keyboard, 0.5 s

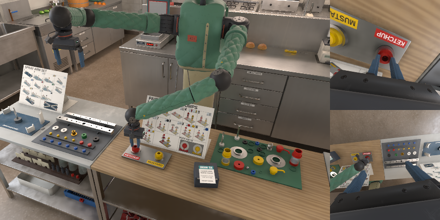R -438 460 1094, 0 100 0, -97 0 24, 110. L -173 982 1117, 0 100 0, -97 0 24, 28. Base. Camera 1044, 0 55 84, 100 0 0

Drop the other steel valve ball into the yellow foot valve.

L> d14 r9 s4 q1
